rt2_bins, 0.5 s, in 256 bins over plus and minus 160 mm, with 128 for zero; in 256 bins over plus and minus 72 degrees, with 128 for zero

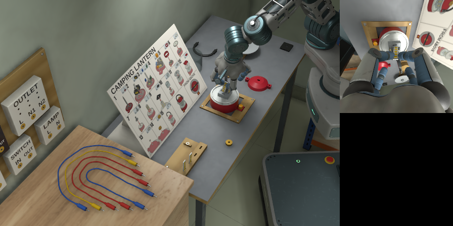R 475 -37 128, 3 -29 -96, 22 -93 29, 51, tips 0 -19 157, 19 0 156, 0 51 158, -51 0 157. Base. Camera 673 1286 1370, 1 -68 -73, -100 2 -3

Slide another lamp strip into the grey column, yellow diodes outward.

0 126 130 127 123 121 128 174 128 128 128 128 128 128 128 128 128 128 128 128 128 128 128
